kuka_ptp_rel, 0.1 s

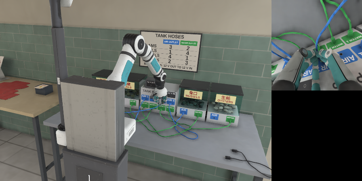R joints 15 27 106 11 29 -34, 644 -132 116, 33 0 -94, 93 18 32, 12, tips 0 -13 147, 8 -2 144, 12 11 145, -11 7 146, -5 -3 143. Torso joints 619. Base. Camera -838 -469 751, 88 32 -34, 35 -94 2

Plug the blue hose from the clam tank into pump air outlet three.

PTP_REL {A1 0.15, A2 -0.04, A3 0.33, A4 -0.72, A5 0.91, A6 0.49}
GRIP(0.0)
SET_middle({middle_x -2.1, middle_y -1.5, middle_z -1.6})
SET_ring({ring_x -0.1, ring_y -0.5, ring_z -0.9})
SET_little({little_x 1.0, little_y 0.0, little_z -1.4})
